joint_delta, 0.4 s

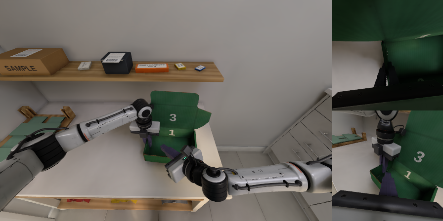R joints 52 39 -99 127 -10 -57 78, 423 10 885, 68 52 -52, 60 -80 -3, 0. L joints 58 20 -73 79 60 -89 49, 493 95 800, 0 1 -100, -10 -99 -1, 8. Torso joints 403. Base. Head 0 44. Camera 152 0 1376, 72 0 -69, 0 -100 0

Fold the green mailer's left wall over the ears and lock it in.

R476353507371462502497501 L498501501500500503499496 T501 B500500500
